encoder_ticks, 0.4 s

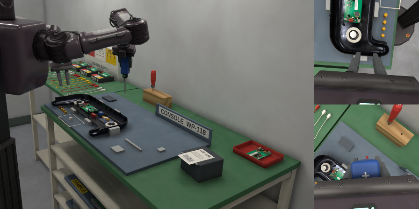R joints 116 61 -105 103 -74 0 124, 570 -295 260, 42 6 -91, 13 -99 0, 42. L joints 105 21 -117 83 -59 34 30, 506 43 130, -20 -28 -94, -81 58 0, 30. Torso joints 773. Base. Camera -1024 -943 664, 90 26 -34, 29 -95 4
3369,2746,853,3218,1207,2044,3464,42,3242,2290,713,2996,1372,2431,2394,30,773,0,0,2048

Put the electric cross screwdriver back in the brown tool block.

3344,2615,808,2912,1178,1994,3627,32,3244,2291,714,2998,1370,2432,2394,30,771,0,0,2048
